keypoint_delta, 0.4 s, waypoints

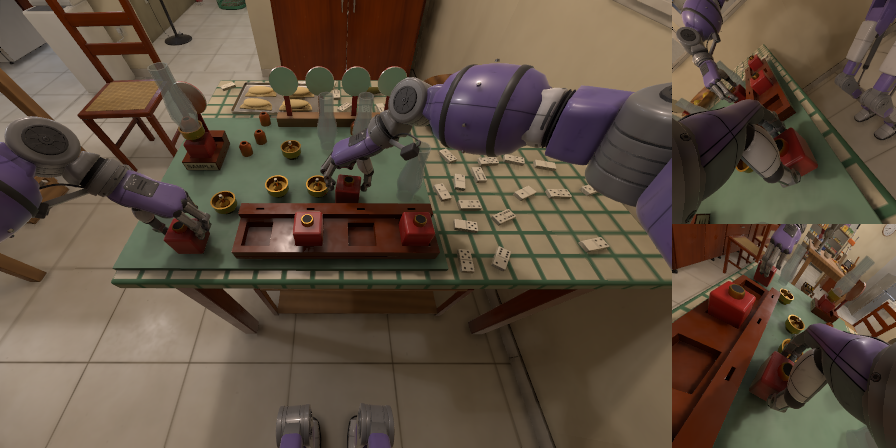R 28 422 399, 0 100 -1, -99 0 14, 59, tips 15 10 124, 23 85 125, 7 83 125, -10 40 66. L -310 422 272, 0 100 0, -100 0 0, 55, tips 15 -10 125, 24 -81 126, 7 -80 126, -10 -40 66. Base. Head 0 56. Camera 484, 0 82 57, 100 0 0

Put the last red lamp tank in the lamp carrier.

R500502500494499500506499500t500500500i500492500m499497500r500500500 L500500500516499500482499500t501492499i500506499m500507498r500500498 B500500500 E500499
